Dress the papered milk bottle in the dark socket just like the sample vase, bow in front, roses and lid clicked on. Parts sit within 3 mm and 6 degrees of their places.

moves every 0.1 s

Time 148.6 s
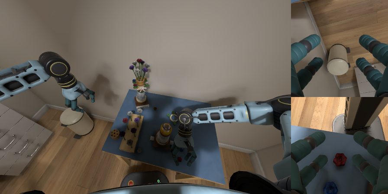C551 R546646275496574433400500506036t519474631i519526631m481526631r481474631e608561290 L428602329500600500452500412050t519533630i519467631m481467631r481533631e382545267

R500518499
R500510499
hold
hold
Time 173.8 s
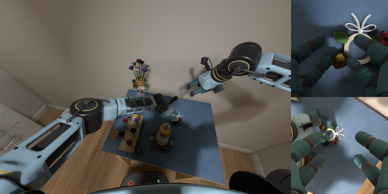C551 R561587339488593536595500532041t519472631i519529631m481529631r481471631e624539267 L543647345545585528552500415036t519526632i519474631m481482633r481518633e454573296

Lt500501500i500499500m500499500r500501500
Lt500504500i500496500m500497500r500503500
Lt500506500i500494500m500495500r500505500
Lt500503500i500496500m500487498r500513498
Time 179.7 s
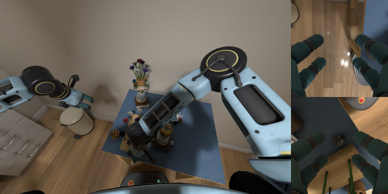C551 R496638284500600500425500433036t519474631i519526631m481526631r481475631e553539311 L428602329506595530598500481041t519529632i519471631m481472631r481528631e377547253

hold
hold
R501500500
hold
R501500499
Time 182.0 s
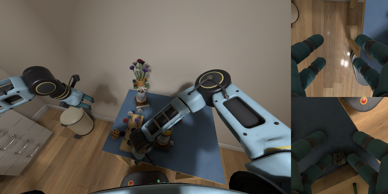C551 R497652285500600500425500433036t519474631i519526631m481519632r481482632e556556311 L428602329506595530598500481041t519529632i519471631m481472631r481528631e377547253

Rm500490499r500509499
Rm500490498r500509498
hold
hold
R502488500e510503500
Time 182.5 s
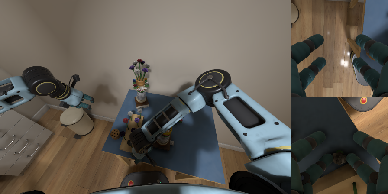C551 R497652285500600500425500433036t519474631i519526631m481518633r481482633e556556311 L428602329506595530598500481041t519529632i519471631m481472631r481528631e377547253

R503473501500499500500e516496501
R505457505500496500500e522482503
R508447509500493500500e520469502
R510440511500491500500e524462501 Le500500501
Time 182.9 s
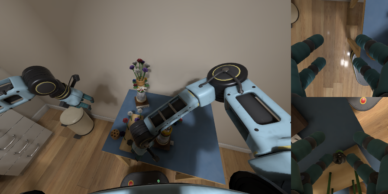C551 R499637287500600500429500430036t519474631i519526631m481518633r481482633e563551311 L428602329506595530598500481041t519529632i519471631m481472631r481528631e377547253

R511437512500490500500e524461497
R511437512500490500500e526463495 Le500499501
R511437512500490500500e525466492
R511436512500490499500
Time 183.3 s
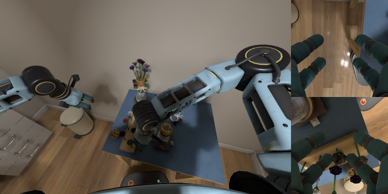C551 R502614292499600500438500422036t519474631i519526631m481518633r481482633e572538310 L428602329506595530598500481041t519529632i519471631m481472631r481528631e377546253

R512437512499490499500
R512437512499490499500
R513440513500490500500
R517450514500490500500
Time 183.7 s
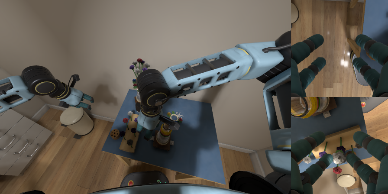C551 R506592296499600500448500415036t519474631i519526631m481518633r481482633e581528306 L428602329506595530598500481041t519529632i519471631m481472631r481528631e377546253

R522464517500491500500
R530484520500491499500
R538502524500490499500
R545517526500490499500
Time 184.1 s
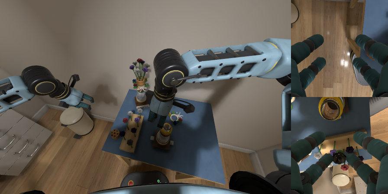C551 R517588304500600500458500409036t519474631i519526631m481518633r481482633e592528301 L428602329506595530598500481041t519529632i519471631m481472631r481528631e377546253

R548526528500490500500
R550530528500491500500e539520477
R550531529500491500500e535518476
R549531529501491499500
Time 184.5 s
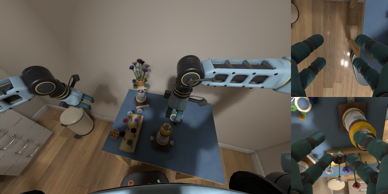C551 R534598314499600499469499405036t519474631i519526631m481518633r481482633e606536293 L428602329506595530598500481041t519529632i519471631m481472631r481528631e376547253

R547533529501490499500
R542537530501490499500
R536541532501490499500
R527547534501490499500
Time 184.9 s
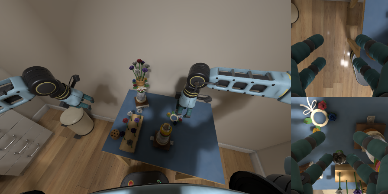C551 R548612326500600499481499402036t519474631i519526631m481518633r481482633e613542287 L428602329506595530598500481041t519529632i519471631m481472631r481528631e376546253

R518550535501490500500
R511553536501490500500
R509554535501490500500e481517519
R508554535502491500500
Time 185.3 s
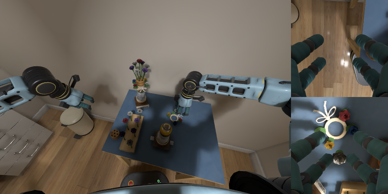C551 R553631338500600498493498400036t519474631i519526631m481518633r481482633e609548292 L428602329506595530598500481041t519529632i519471631m481472631r481528631e377546253

R507551533502491500500
R506544528502492500500
R504534522502494500500
R502520513502496500500
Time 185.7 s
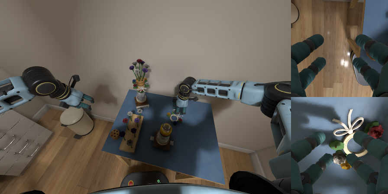C551 R555645348500600499502499400036t519474631i519526631m481518633r481482633e601555297 L428602329506595530598500481041t519529632i519471631m481472631r481528631e377546253

hold
hold
hold
hold
hold
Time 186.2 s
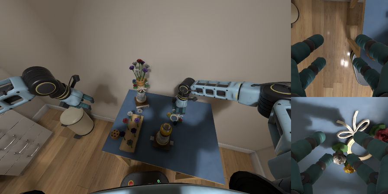C551 R555647349500600500503500400036t519474631i519526631m481518633r481482633e600556298 L428602329506595530598500481041t519529632i519471631m481472631r481528631e377546253

hold
R499500499
hold
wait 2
R501502499
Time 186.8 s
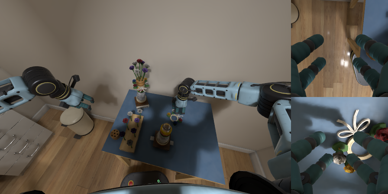C551 R554647349500600500503500400036t519474631i519526631m481518633r481482633e600556298 L428602329506595530598500481041t519529632i519471631m481472631r481528631e377546253

R502504498
R502505498
R501505499
R501503499
